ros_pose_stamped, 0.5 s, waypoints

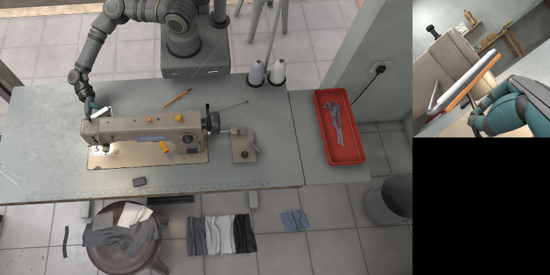R 370 -314 850, 43 89 -12, 90 -44 -7, 0, tips 14 32 104, 14 46 105, 6 37 57. Base. Camera 994 68 1942, -43 0 -91, 5 100 -2
pose: {position: {x: 0.3696, y: -0.3137, z: 0.8500}, orientation: {x: -0.649, y: -0.376, z: -0.547, w: 0.373}}
gripper: {position: 0.0000}
thumb: {thumb_x: 0.0135, thumb_y: 0.0324, thumb_z: 0.1043}
index: {index_x: 0.0137, index_y: 0.0456, index_z: 0.1047}
middle: {middle_x: 0.0055, middle_y: 0.0369, middle_z: 0.0572}
base: {forward: 0.0000, left: 0.0000, turn_left: 0.000}

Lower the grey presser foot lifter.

pose: {position: {x: 0.3960, y: -0.3118, z: 0.8227}, orientation: {x: -0.649, y: -0.376, z: -0.546, w: 0.372}}
thumb: {thumb_x: 0.0135, thumb_y: 0.0372, thumb_z: 0.1033}
index: {index_x: 0.0148, index_y: 0.0423, index_z: 0.1036}
middle: {middle_x: 0.0055, middle_y: 0.0369, middle_z: 0.0570}
